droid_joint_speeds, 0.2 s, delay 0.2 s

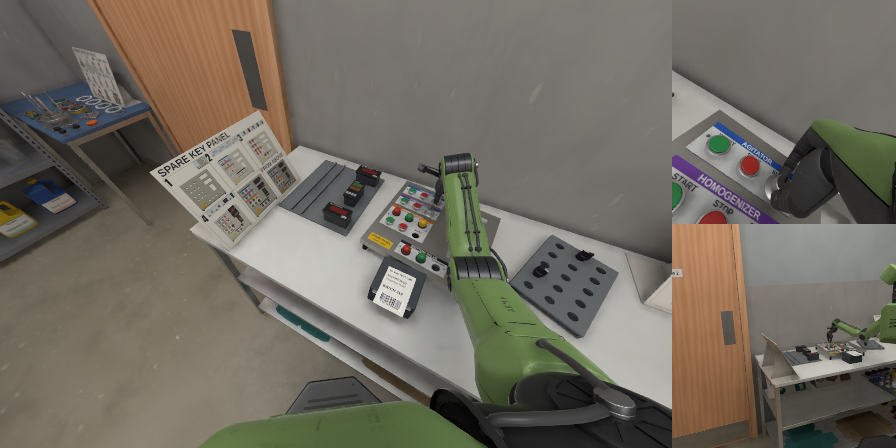R joints 43 24 66 -78 29, 661 -421 81, 0 0 -100, 75 -66 0, 7, tips 14 32 124, 15 64 125, 7 44 70, -10 42 62. Torso joints 729. Base. Camera 127 -8 620, 64 -7 -76, -10 -99 0

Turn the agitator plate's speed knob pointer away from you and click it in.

[0.00, 0.00, 0.00, 0.00, 0.00, 1.00, -0.007, 0.004, 0.002, 0.006, 0.000, 0.000, 0.000, 0.000, 0.000, 0.000, 0.000, 0.000, 0.000, 0.000, 0.000, 0.00]
